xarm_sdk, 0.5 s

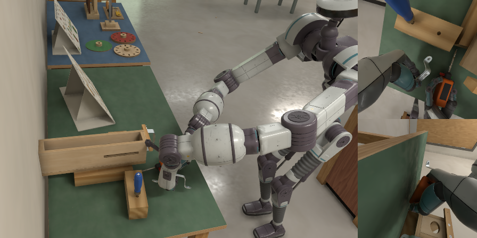R 831 180 837, 90 9 -42, -9 100 2, 36, tips 27 30 154, 30 87 155, 5 85 154. L 823 292 884, -49 -63 -61, -27 -55 79, 2, tips 22 -47 153, 29 -69 155, 7 -69 154. Base. Camera 1146 1197 1888, -26 -76 -60, -97 23 13
right.set_servo_cartesian([830.8, 180.4, 836.9, 176.8, 65.0, -177.6])
right.set_gripper_position(254)
right.move_thumb(26.5, 30.2, 153.6)
right.move_index(30.0, 87.1, 154.8)
right.move_middle(4.9, 85.4, 153.8)
left.set_servo_cartesian([822.8, 291.8, 884.0, 127.5, 5.5, -33.7])
left.set_gripper_position(12)
left.move_thumb(22.1, -47.1, 153.0)
left.move_index(29.2, -69.1, 154.9)
left.move_middle(6.9, -69.2, 154.3)
base.move(0.0, 0.0, 0.0)

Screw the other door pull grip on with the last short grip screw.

right.set_servo_cartesian([804.9, 178.1, 845.7, 176.8, 64.9, -177.6])
right.set_gripper_position(145)
right.move_thumb(26.7, 58.2, 145.6)
right.move_index(29.6, 69.3, 150.3)
right.move_middle(5.6, 79.9, 152.6)
left.set_servo_cartesian([822.4, 291.5, 884.3, 127.6, 5.5, -33.7])
left.set_gripper_position(0)
left.move_thumb(24.2, -69.8, 144.3)
left.move_index(29.3, -53.0, 148.7)
left.move_middle(6.5, -61.7, 150.9)
base.move(-0.1, 0.0, 0.0)
